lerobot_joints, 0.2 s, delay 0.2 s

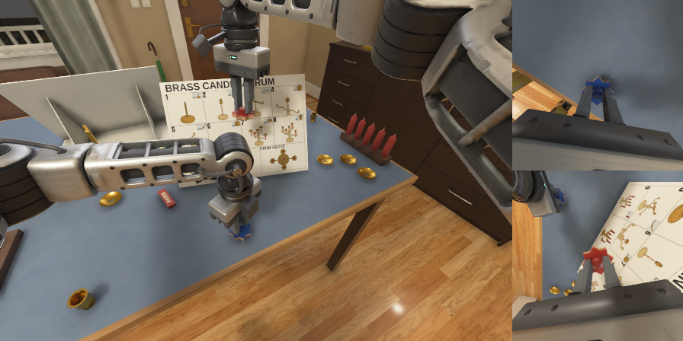R joints 112 5 -109 45 117 -94 83, 568 -67 248, 0 0 -100, 72 70 0, 20. L joints 81 11 -94 96 -99 85 129, 383 -23 37, 0 0 -100, 68 -73 -1, 20. Torso joints 368. Base. Camera 122 -15 447, 73 -13 -67, -18 -98 0
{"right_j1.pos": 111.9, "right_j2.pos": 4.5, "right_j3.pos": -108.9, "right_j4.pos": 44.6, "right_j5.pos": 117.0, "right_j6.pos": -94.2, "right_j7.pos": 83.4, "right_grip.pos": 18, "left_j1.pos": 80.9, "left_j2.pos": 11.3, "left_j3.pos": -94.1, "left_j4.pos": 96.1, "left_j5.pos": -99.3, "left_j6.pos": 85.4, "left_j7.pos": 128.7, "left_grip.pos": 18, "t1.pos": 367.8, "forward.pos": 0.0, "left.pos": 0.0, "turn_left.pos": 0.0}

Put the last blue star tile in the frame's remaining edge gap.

{"right_j1.pos": 110.9, "right_j2.pos": 0.2, "right_j3.pos": -108.2, "right_j4.pos": 39.3, "right_j5.pos": 116.6, "right_j6.pos": -95.0, "right_j7.pos": 82.8, "right_grip.pos": 0, "left_j1.pos": 86.8, "left_j2.pos": 12.9, "left_j3.pos": -89.2, "left_j4.pos": 96.0, "left_j5.pos": -93.0, "left_j6.pos": 90.5, "left_j7.pos": 120.6, "left_grip.pos": 0, "t1.pos": 367.8, "forward.pos": 0.0, "left.pos": 0.0, "turn_left.pos": 0.0}
